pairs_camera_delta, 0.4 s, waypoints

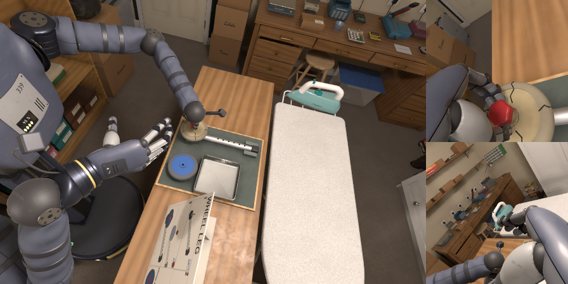R -158 -41 482, 2 -66 75, 100 6 2, 96, tips 15 -12 123, 21 106 124, 4 106 125, -13 107 122, -28 104 102. L -80 -82 975, -11 54 83, 11 84 -53, 29, tips 15 -24 124, 23 -68 125, 6 -69 126, -10 -42 56, -22 -42 51. Camera 888, 11 -54 -83

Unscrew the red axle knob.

R: position x=+0 y=+0 z=+0 | L: position x=+1 y=+1 z=+0 rotation rx=+1.7 ry=-6.4 rz=-9.4 grip=-15 thumb thumb_x=+5 thumb_y=-32 thumb_z=-11 index index_x=-2 index_y=+16 index_z=-5 middle middle_x=+0 middle_y=+16 middle_z=-7 ring ring_x=+0 ring_y=-1 ring_z=-1 little little_x=+0 little_y=+0 little_z=+0
